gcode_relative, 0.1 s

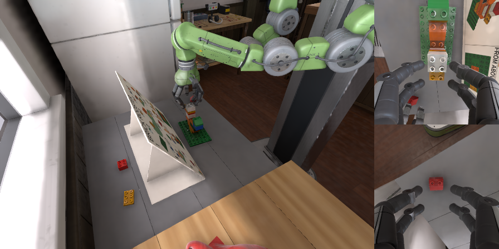R 464 -238 66, 0 0 -100, 32 95 0, 46, tips 19 -31 147, 18 31 146, -18 30 147, -18 -31 146. L 533 -61 121, 2 3 -100, 100 3 2, 40, tips 18 28 146, 18 -28 147, -18 -29 146, -18 29 146. Base. Camera 718 550 559, -20 -72 -66, -95 32 -5

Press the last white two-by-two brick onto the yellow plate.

T1 G91 G1 X0.0 Y0.0 Z0.0 A0.0 B0.0 C0.0 S46.0
T2 G91 G1 X0.0 Y-0.1 Z-1.4 A0.0 B0.0 C0.0 S22.8
T2 M100 (thumb) 0.0 1.8 -2.0
T2 M100 (index) 0.0 2.3 -3.0
T2 M100 (middle) 0.0 0.8 -2.0
T2 M100 (ring) 0.0 -0.9 -3.0
